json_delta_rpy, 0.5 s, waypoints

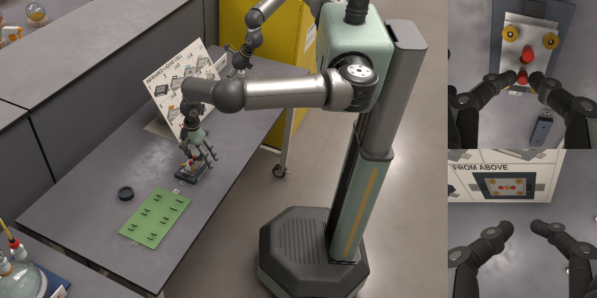R 452 -374 142, 42 -16 -89, -36 -93 0, 17, tips 0 -18 145, 23 103 129, 0 16 146, -23 102 130. L 563 85 69, 0 0 -100, 96 -30 0, 11, tips 0 16 145, 23 -79 145, 0 -13 147, -23 -81 144. Base. Camera 368 1210 1146, 5 -74 -67, -100 -7 0

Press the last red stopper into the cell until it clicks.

{"right": {"position": {"x": 0.1, "y": 0.0, "z": -0.1}, "grip": 0.14, "thumb": {"thumb_x": 0.0, "thumb_y": -0.4, "thumb_z": -0.2}, "middle": {"middle_x": 0.0, "middle_y": -0.1, "middle_z": 0.0}, "ring": {"ring_x": 0.0, "ring_y": -0.1, "ring_z": 0.1}}, "left": {"position": {"x": -0.1, "y": 0.1, "z": 0.0}, "grip": 0.14, "thumb": {"thumb_x": 0.0, "thumb_y": 2.7, "thumb_z": 0.0}, "index": {"index_x": 0.0, "index_y": -14.7, "index_z": -8.3}, "middle": {"middle_x": 0.0, "middle_y": -3.9, "middle_z": 0.2}, "ring": {"ring_x": 0.0, "ring_y": -12.2, "ring_z": -7.3}}, "base": {"forward": 0.1, "left": 0.1, "turn_left": 0.0}}
